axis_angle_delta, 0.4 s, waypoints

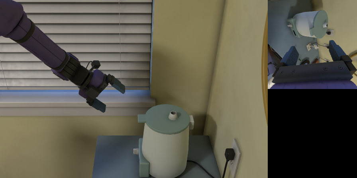R 539 -449 1188, 0 -75 -66, 0 -66 75, 94. Camera -336 -519 1808, 83 -1 -55, 0 -100 0

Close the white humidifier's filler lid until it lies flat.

done
